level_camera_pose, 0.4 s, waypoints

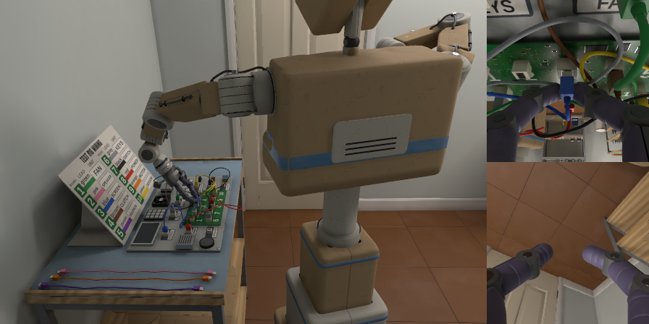R 438 541 1276, -8 98 16, -89 0 -45, 26, tips 0 -21 146, 0 21 147. L -210 721 1166, 59 80 -6, 7 2 100, 5, tips 0 10 145, 0 -11 146. Base. Camera 772, -2 45 89, 100 5 0
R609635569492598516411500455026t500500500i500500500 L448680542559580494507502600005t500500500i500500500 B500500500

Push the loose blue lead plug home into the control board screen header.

R609635569493598516411500455026t500499500i500501500 L448684541559580494507503600000t500470482i500543468
